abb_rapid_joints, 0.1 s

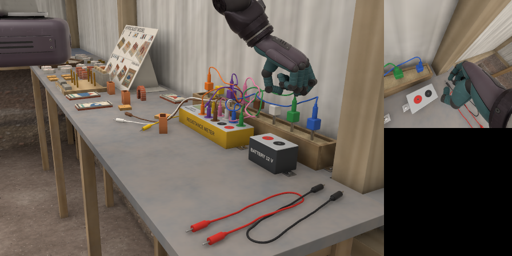R joints 31 45 8 106 52 -16 -28, 554 -235 175, 15 10 -98, 63 -78 1, 10, tips 18 29 106, 17 65 108, 7 44 74, -10 40 66, -22 39 60. Torso joints 869. Base. Camera 28 -824 352, 43 85 -31, 89 -45 1
MoveAbsJ [31.0,45.4,7.6,105.8,51.5,-15.7,-27.7], vmax, fine, tool0;
g_MoveTo 10.3;
Set_thumb [17.9,28.9,106.1];
Set_index [17.5,64.6,108.0];
Set_middle [6.5,43.9,73.9];
Set_ring [-9.9,40.1,66.0];
Set_little [-21.6,38.7,60.0];
Set_torso [868.8];
Set_base [0.0,0.0,0.0];

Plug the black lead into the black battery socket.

MoveAbsJ [45.4,57.4,18.5,101.8,39.4,-26.1,-13.5], vmax, fine, tool0;
g_MoveTo 10.8;
Set_thumb [17.6,28.2,106.2];
Set_index [17.4,65.0,108.1];
Set_middle [6.6,43.7,73.5];
Set_ring [-9.9,40.1,65.9];
Set_little [-21.2,39.2,59.5];
Set_base [-0.1,0.0,0.0];
